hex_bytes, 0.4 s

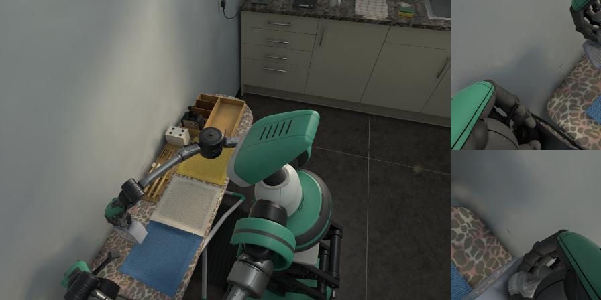R -433 991 496, 5 100 0, -100 5 4, 27, tips 14 26 124, 21 67 125, 4 68 126, -12 61 121, -28 63 109. L -453 922 269, -1 100 0, 79 1 -61, 20, tips 15 -30 124, 21 -60 125, 4 -70 125, -12 -63 121, -27 -62 109. Base. Camera 1903, -4 76 65, 100 5 0

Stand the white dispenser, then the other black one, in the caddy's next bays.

7006B266C7BC7E67DCE078008008008008008008008008008008008008008008008337FF800800800800F28800800800800800800800800800800800800800800800800800800
